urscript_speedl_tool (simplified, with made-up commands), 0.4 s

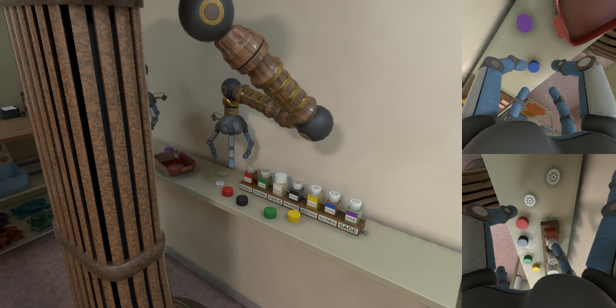R 5 521 1237, 1 100 -1, 100 -1 0, 107, tips 0 -70 179, 146 0 158, 0 57 179, -146 0 158. L -443 496 1570, 0 100 0, 77 0 -64, 75, tips 0 47 179, 47 0 179, 0 -47 179, -47 0 179. Base. Camera 1531, 0 39 92, 100 -1 0

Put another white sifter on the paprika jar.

right: speedl(in_tool([0.111, -0.095, 0.011, 0.00, 0.00, -0.55]), a=5)
right: rq_move(164)
right: set_thumb([0.000, 0.041, 0.000])
right: set_index([0.000, 0.000, 0.000])
right: set_middle([0.000, -0.035, -0.028])
right: set_ring([0.000, 0.000, 0.000])
left: speedl(in_tool([0.000, 0.000, 0.000, 0.00, 0.00, 0.00]), a=5)
left: rq_move(157)
left: set_thumb([0.000, 0.000, 0.000])
left: set_index([0.000, 0.000, 0.000])
left: set_middle([0.000, 0.000, 0.000])
left: set_ring([0.000, 0.000, 0.000])
set_base([0.000, 0.000, 0.000])
